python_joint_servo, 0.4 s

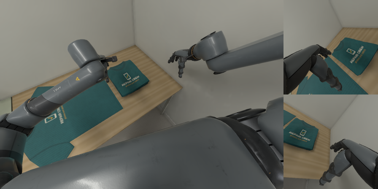R joints 2 146 -30 144 31 -12 106, 447 -311 1123, 0 0 -100, 100 0 0, 96, tips 17 -13 122, 29 106 123, 6 107 125, -18 107 121. L joints 43 45 -48 128 31 -97 70, 526 73 1117, 0 0 -100, -100 0 0, 96, tips 17 13 122, 29 -106 123, 6 -107 125, -18 -107 121. Torso joints 775. Base. Head -16 60. Camera 115 -18 1512, 48 -13 -87, -27 -96 0
right.servo_j([0.038, 2.555, -0.524, 2.508, 0.549, -0.215, 1.852])
right.gripper.move(0.096)
right.move_thumb(0.017, -0.013, 0.122)
right.move_index(0.029, 0.106, 0.123)
right.move_middle(0.006, 0.107, 0.125)
right.move_ring(-0.018, 0.107, 0.121)
left.servo_j([0.758, 0.792, -0.838, 2.240, 0.540, -1.689, 1.230])
left.gripper.move(0.096)
left.move_thumb(0.017, 0.013, 0.122)
left.move_index(0.029, -0.106, 0.123)
left.move_middle(0.006, -0.107, 0.125)
left.move_ring(-0.018, -0.107, 0.121)
torso.move(0.775)
base.move(0.000, 0.000, 0.000)
head.move(-0.273, 1.049)

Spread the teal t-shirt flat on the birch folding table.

right.servo_j([0.042, 2.552, -0.531, 2.508, 0.546, -0.215, 1.850])
left.servo_j([0.761, 0.788, -0.841, 2.240, 0.539, -1.693, 1.232])
base.move(0.011, 0.001, 0.190)
